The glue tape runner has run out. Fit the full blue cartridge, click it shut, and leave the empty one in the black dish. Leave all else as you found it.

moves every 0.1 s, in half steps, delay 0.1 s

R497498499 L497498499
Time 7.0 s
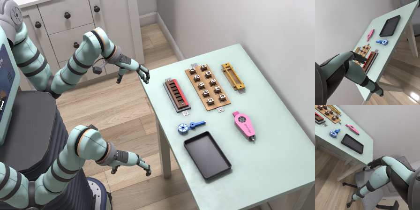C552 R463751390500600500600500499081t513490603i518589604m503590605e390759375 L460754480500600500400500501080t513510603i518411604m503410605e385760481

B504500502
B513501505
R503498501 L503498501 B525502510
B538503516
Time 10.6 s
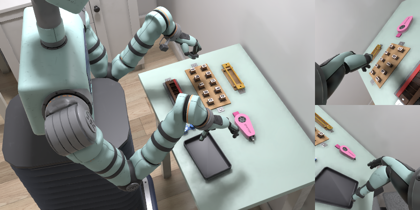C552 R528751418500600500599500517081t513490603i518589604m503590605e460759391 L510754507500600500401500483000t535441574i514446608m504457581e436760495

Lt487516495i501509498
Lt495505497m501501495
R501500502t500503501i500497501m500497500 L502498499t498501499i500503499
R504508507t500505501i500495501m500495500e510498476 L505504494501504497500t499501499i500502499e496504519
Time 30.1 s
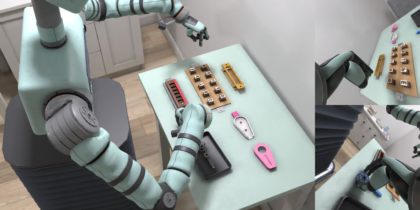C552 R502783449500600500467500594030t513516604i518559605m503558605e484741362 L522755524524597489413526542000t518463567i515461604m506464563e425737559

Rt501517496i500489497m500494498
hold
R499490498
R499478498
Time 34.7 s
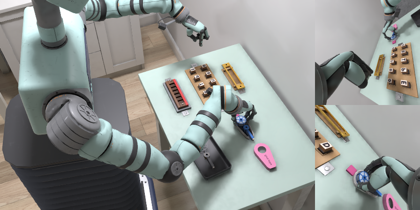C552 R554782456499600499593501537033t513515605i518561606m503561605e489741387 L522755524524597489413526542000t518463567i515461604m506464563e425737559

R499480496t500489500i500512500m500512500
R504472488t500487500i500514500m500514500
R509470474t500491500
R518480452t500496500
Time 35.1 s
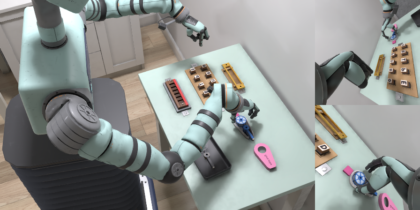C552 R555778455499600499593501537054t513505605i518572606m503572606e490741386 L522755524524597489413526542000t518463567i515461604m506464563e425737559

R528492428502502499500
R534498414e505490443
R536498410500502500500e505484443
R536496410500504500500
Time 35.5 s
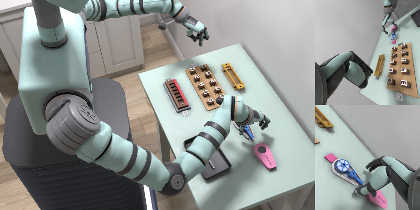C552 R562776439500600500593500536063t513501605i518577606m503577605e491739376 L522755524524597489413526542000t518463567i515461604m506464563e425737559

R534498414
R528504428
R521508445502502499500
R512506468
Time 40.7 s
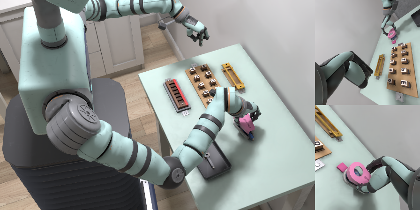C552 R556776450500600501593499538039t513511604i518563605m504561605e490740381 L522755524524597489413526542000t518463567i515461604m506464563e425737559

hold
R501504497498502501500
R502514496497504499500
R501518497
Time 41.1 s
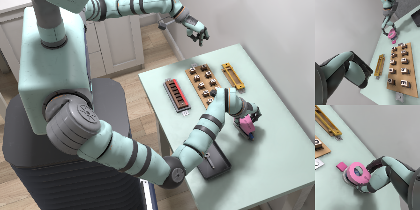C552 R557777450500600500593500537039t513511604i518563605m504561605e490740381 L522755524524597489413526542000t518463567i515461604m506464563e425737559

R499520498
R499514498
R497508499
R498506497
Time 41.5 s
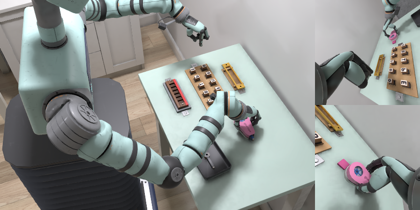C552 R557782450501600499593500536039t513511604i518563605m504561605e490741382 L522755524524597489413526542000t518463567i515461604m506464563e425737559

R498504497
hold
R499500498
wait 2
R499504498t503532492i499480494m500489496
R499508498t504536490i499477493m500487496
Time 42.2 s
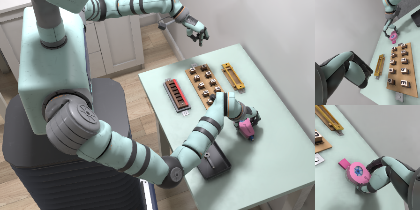C552 R557782450501600499593500536039t513511604i518563605m504561605e489741382 L522755524524597489413526542000t518463567i515461604m506464563e425737559

R499512498t504536489
R498518497
R498522497t504537489
R498524497
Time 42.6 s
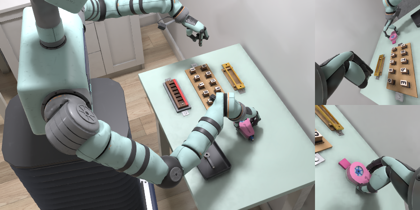C552 R557783450501600500593499536038t513511604i518562605m503560605e489741382 L522755524524597489413526542000t518463567i515461604m506464563e425737559

R498524497
hold
hold
R498514497t501519497i500488498m500494499
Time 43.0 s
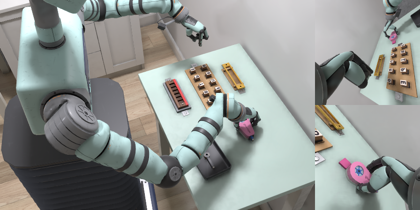C552 R557783450501600500593499536038t512511604i518562605m503560605e489741383 L522755524524597489413526542000t518463567i515461604m506464563e425737559

R499506498t501500500i500500501m500499500
R499502498t500499500i500501500m500501500
R498498497t500499500i500502500m500502500
Rt500499500m500502500
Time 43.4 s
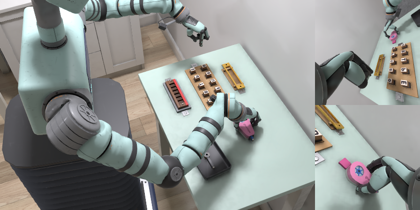C552 R557784450501600499593500536042t512508604i518563606m503561605e489741383 L523755524523597489413526542000t518463567i515461604m506464563e425737559

R496494498500500500500t500499500i500503500m500503500
Rt500495500i500508500m500510500
Rt500491500i500513500m500515500
R499490498t500487500i500516500m500518500
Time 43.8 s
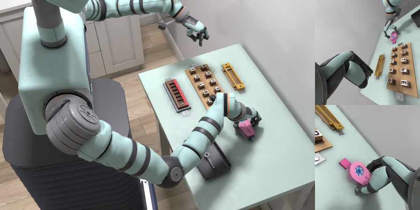C552 R557783450500600499593500536051t512505604i518569606m503568605e489741382 L522755524524597489413526542000t518463567i515461604m506464563e425737559

R498478497i500513500m500514500
R486450490
R470424484
R450412473e495502467
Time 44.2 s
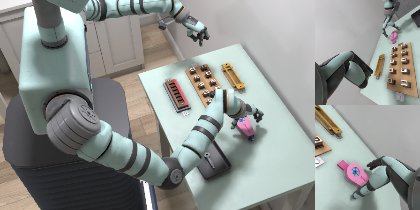C552 R555776449501600499593500536079t512493604i518585606m503584605e489741381 L523755524524597489413526542000t518463567i515461604m506464563e425737559

R439416467
R450440473
R470468481
R487486492
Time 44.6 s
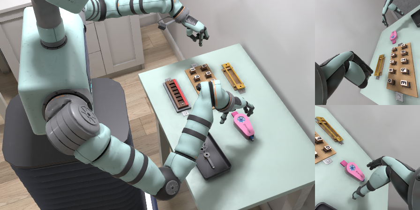C552 R545761443501600500593499536079t512493604i518585606m503585605e487742375 L522755524524597489413526542000t518463567i515461604m506464563e425737559

hold
R497498499
hold
hold
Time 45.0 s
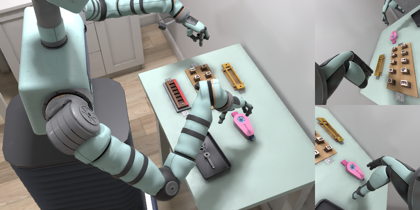C552 R544760443500600499593500536079t512493604i518585606m503585605e487743374 L523755524523597489413526542000t518463567i515461604m506464563e425737559

hold
hold
hold
hold
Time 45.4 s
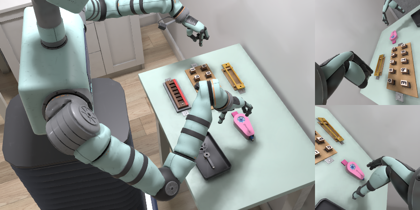C552 R544760443500600499593500536079t512493604i518585606m503585605e487743374 L522755524524597489413526542000t518463567i515461604m506464563e425737559

hold
hold
hold
hold
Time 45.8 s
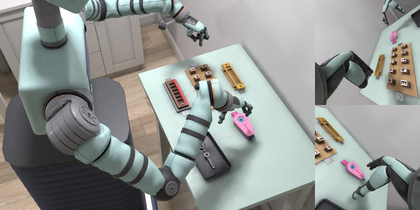C552 R544760443500600499593500536079t512493604i518585606m503585605e487743374 L522755524524597489413526542000t518463567i515461604m506464563e425737559

done
